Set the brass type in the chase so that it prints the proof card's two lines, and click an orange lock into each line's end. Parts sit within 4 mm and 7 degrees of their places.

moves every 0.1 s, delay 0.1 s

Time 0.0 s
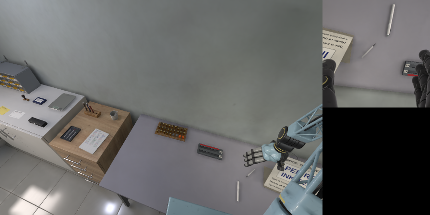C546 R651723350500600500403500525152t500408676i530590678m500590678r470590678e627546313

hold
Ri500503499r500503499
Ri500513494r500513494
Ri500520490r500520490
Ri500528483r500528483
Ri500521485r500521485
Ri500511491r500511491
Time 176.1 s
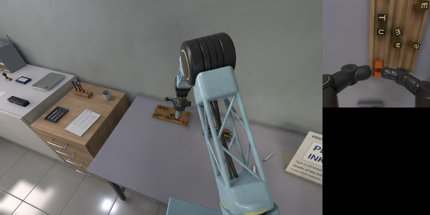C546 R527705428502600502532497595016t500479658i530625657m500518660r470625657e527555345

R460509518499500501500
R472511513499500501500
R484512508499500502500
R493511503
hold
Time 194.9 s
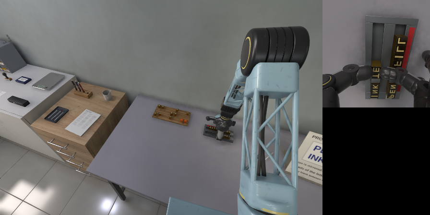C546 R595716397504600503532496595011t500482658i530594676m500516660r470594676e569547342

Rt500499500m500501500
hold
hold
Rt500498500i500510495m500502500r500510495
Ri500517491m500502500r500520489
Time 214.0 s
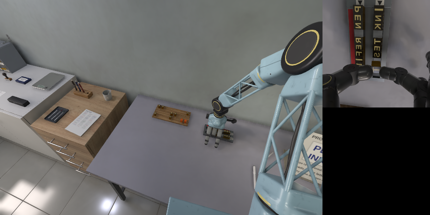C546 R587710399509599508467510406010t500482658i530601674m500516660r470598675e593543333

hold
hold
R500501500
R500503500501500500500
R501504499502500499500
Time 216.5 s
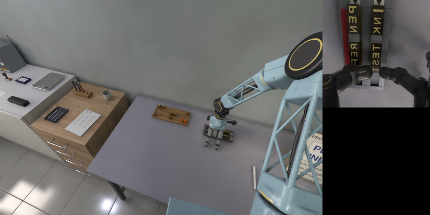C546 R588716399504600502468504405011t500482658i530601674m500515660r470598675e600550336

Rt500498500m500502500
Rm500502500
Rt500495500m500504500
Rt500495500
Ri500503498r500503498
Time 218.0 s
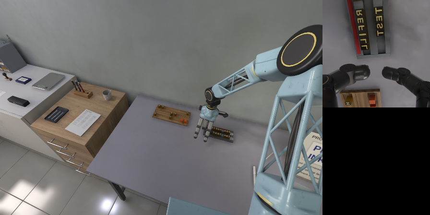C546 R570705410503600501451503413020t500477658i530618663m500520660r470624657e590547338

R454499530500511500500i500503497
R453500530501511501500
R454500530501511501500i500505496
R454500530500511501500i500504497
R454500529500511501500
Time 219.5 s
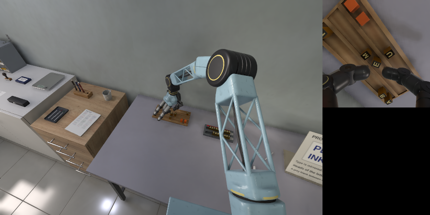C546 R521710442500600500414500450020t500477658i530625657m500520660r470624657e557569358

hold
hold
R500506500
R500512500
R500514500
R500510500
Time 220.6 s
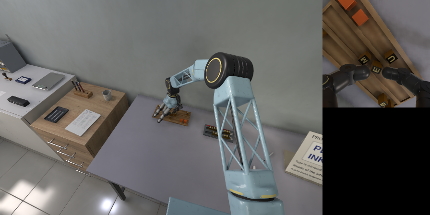C546 R521716442500600500414500450020t500477658i530625657m500520660r470624657e556573360

hold
hold
Rt500503500m500497500
Rt500505500m500495500
Rt500505500m500495500
Rt500504500m500495500
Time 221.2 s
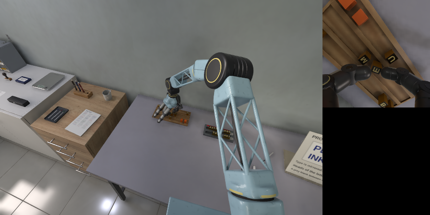C546 R521716442500600500414500450014t500480658i530625657m500517661r470624657e556573360

Rt500500499i500499501m500498499
Rt500501498i500496504m500495497r500498502
Rt500503497i500493506m500492495r500493506
Rt500505497i500493506m500492496r500493506
Ri500492506r500492506
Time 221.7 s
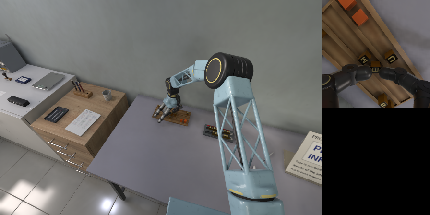C546 R521716442500600500414500450011t500481658i530619662m500515659r470619662e556573360

R500500500i500492506r500492506
R500498500i500492506r500492506
R500491500i500492505r500492505
R502483499500503500500t500505498i500492505r500492505
R507474496500512501500i500493504r500494504
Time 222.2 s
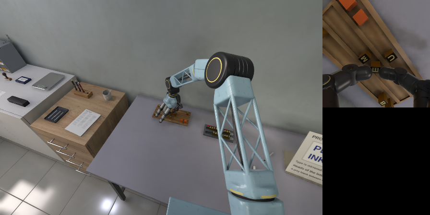C546 R521713442500600500413500451011t500481658i530607670m500515659r470607670e556571359

R515472490500521502500i500492504r500493504
R525474483500529503500
R535480477500533503500i500494503r500498501
R540488474500535503500i500494502r500498501
R541493473500535503500
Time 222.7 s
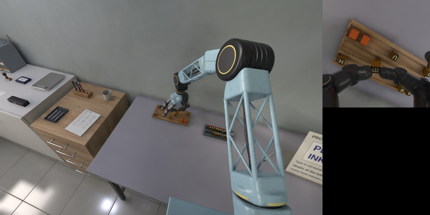C546 R534702434496600502400496498011t500481658i530597675m500515659r470601674e561555349

R541497472500535503500
R542498472500535502500
R541499472501535502500
R541500473501535502500
R541500472501535501500
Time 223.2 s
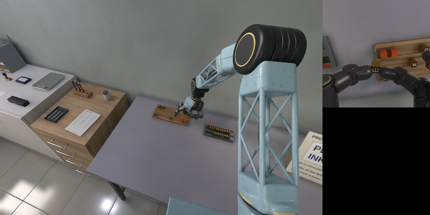C546 R555701420494600507418491557011t500481658i530594676m500515659r470600675e567544340

R541500472501535501500
R540501472502534501500
R540503473503535500500
R537507474502535500500
R531510478502535500500
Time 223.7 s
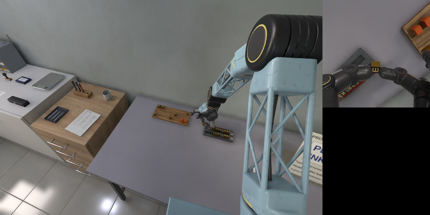C546 R575703406499599513468487594011t500481658i530594676m500515659r470599675e567537334

R526514483502535499500e481503505
R518515488502535499500e472507509
R508513493502534498500
R503510497502530498500
R500505500501518498500
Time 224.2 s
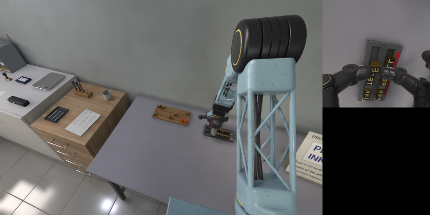C546 R583709400509599514527484595011t500481658i530594676m500515659r470599675e555541337

hold
hold
hold
hold
R500500500501500500500
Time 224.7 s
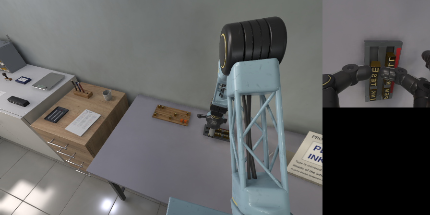C546 R583710401511598514532483593011t500481658i530594676m500515659r470599675e551541338

hold
R501502500500500500500
R501505500499500500500
R501507500
R501506500499500500500
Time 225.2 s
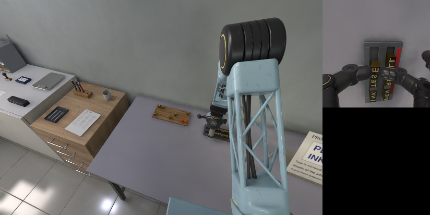C546 R584712401511598514532483593011t500481658i530594676m500515659r470599675e552543339

R501505500
R501505499499500500500
R501505498
R501504497
R500503497
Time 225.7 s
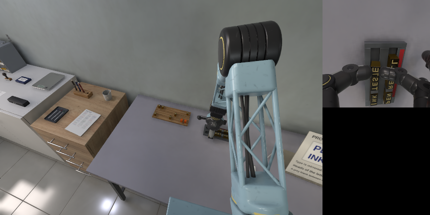C546 R584714400511599513532484593011t500481658i530594676m500515659r470599675e552544341

R500502498499500501500
R501502500496500502500
R502504502493500502500
R503505502491500503500
R502503502492500503500
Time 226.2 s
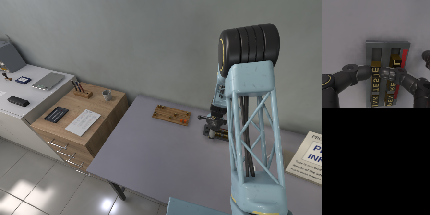C546 R585716400508600505532493594010t500481658i530594676m500515659r470599675e553547343

R503501501496500504500
R502501501499499504500
hold
hold
hold
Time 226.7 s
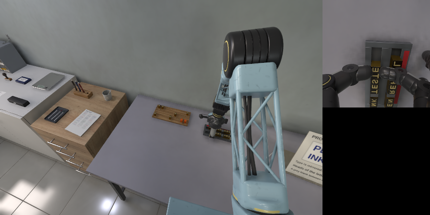C546 R585716400503600501532498595011t500481658i530594676m500515659r470599675e558549344

Rt500503498m500496498r500499500
Rt500501500m500499500r500499500
Rt500499500m500501500r500501500
Rr500501500
Rt500498500m500502500
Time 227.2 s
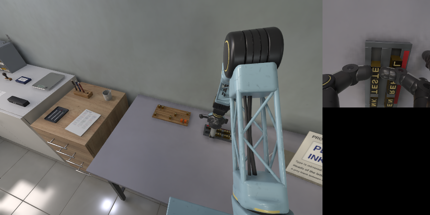C546 R585716400503600501532498595012t500481658i530594676m500515660r470600675e558549344

Rt500498500m500502500
Ri500509496m500502500r500507496
Ri500519490r500514491
R500496500i500518490m500501500r500514491
R499489500i500516490r500513490
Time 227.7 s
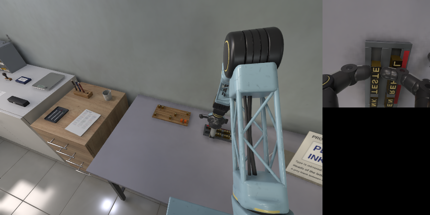C546 R585716400503600501532498595015t500479658i530610668m500518660r470611668e558548344

R494482502i500512491r500512490
R483477507499498500500i500510492r500510492
R470477513499497500500
R459482518500496500500i500504497
R452489521500496500500r500501499
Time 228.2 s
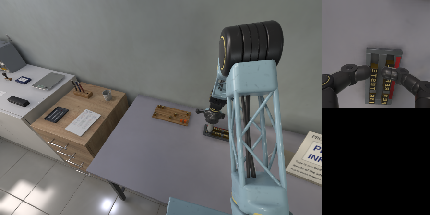C546 R575706405503600501529498596016t500479658i530624657m500518660r470624657e550543340

R450494522500496501500
R449498522500496501500
R449499522500496501500e470511504
R449500522500497500500e469513504
R448500522500497500500e472513504
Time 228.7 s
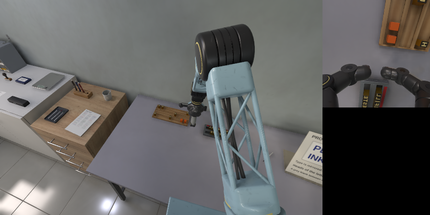C546 R549705416502600500522499598016t500479658i530625657m500518660r470625657e535548341

R450499522500496501500e475513504
R450500522500496501500e476514505
R449500522500496501500e477515505
R449500522501496501500
R450500522501496501500
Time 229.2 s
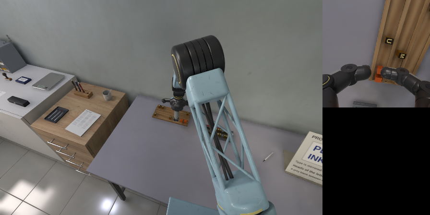C546 R523705427501600500516500599016t500479658i530625657m500518660r470625657e522556343

R450501522500496501500
R450502522500496501500
R451503521501497501500
R455506519501497501500
R463509516500496501500
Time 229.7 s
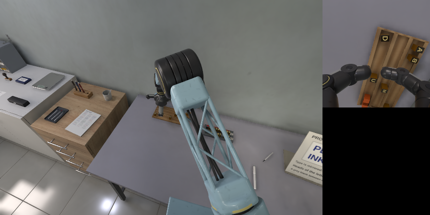C546 R498706438501600500510500600016t500479658i530625657m500518660r470625657e512567347

R474512512500496501500
R485512507501496501500
R493509503501497501500
hold
hold
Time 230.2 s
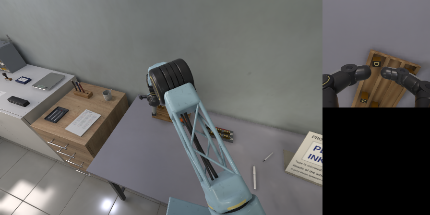C546 R490711442500600500504500600016t500479658i530625657m500518660r470625657e510574349

hold
R500506500
R500513500
R500514499
R501510499
